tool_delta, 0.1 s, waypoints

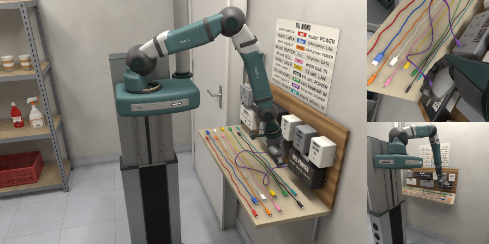R 363 668 1001, 30 72 -63, 15 61 78, 1, tips 18 35 106, 19 56 108, 7 45 62. Base. Camera 1664, -1 41 91, 100 3 0

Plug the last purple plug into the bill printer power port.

R504524492497491476501t501506497i501493496m500500500 B500500500
